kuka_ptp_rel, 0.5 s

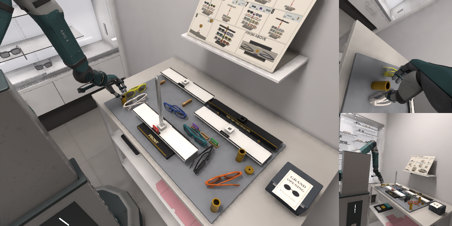R joints 77 37 134 -36 -40, 156 -455 91, -32 -31 -89, 70 -72 0, 34, tips 15 23 125, 21 71 125, 4 71 125. Torso joints 719. Base. Camera -583 -163 712, 55 -44 -71, -65 -76 -3

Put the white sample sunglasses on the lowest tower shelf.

PTP_REL {A1 -0.07, A2 4.83, A3 -1.60, A4 -3.24, A5 0.05}
GRIP(33.1)
